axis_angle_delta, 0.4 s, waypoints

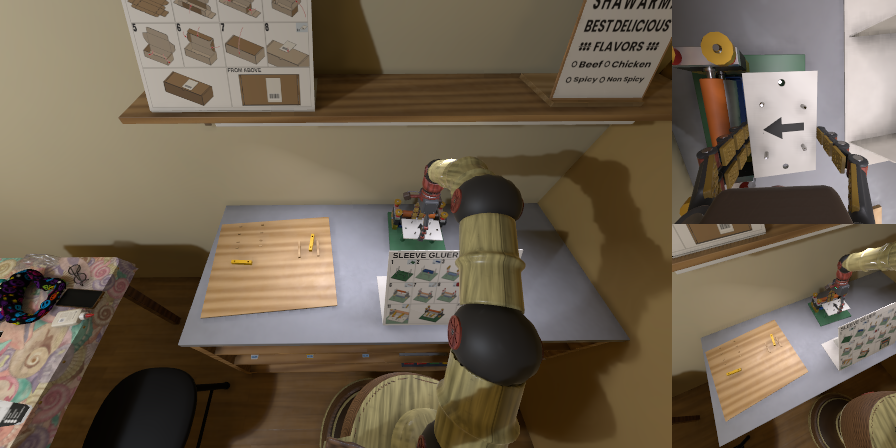R 734 13 101, -12 -3 -99, -98 -15 13, 99. Base. Camera 56 209 932, 60 14 -79, 22 -98 0

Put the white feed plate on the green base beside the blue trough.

position: 0.0 0.1 -0.2; rotation: 0.29 -0.94 0.16 0.1; gripper: 8.9
base: 0.0 0.0 0.0
